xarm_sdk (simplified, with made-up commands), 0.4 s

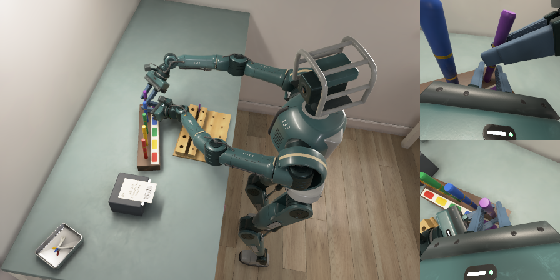R 730 -95 119, 42 58 -70, 81 -59 0, 27. L 732 -96 72, 92 -26 -29, -27 -96 0, 25. Base. Camera 291 889 1219, 7 -60 -80, -97 -22 7
right.set_servo_cartesian([730.2, -94.5, 118.5, -179.8, -45.2, 54.0])
right.set_gripper_position(209)
left.set_servo_cartesian([731.7, -95.6, 71.9, -179.8, -73.0, -15.8])
left.set_gripper_position(191)
base.move(0.0, 0.0, 0.0)

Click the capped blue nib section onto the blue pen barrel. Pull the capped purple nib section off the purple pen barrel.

right.set_servo_cartesian([730.2, -94.6, 118.7, -179.8, -45.2, 54.0])
right.set_gripper_position(0)
left.set_servo_cartesian([732.4, -94.8, 71.7, -179.9, -73.0, -15.5])
left.set_gripper_position(1)
